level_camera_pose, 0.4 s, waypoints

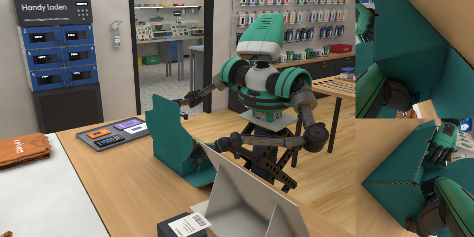R -56 655 1369, -49 81 -34, 56 -1 -83, 38, tips 14 22 124, 21 75 125, 4 75 125, -12 73 121, -27 75 109. L 54 666 1168, -68 57 -47, 57 1 -82, 0, tips 10 -39 123, 21 -52 124, 4 -51 125, -13 -51 122, -28 -51 109. Base. Camera 706, -1 35 94, 100 2 0
R486664592451581466556499417038t500500500i500500500m500500500r500500500l500500500 L513666542432557453557501418000t500500500i500500500m500500500r500500500l500500500 B500500500

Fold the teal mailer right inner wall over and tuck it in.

R485666592449578465556499417015t503515498i500491499m500494499r500496500l500497500 L514672541432556453557501418001t507479492i499510496m500507497r500504498l501502499
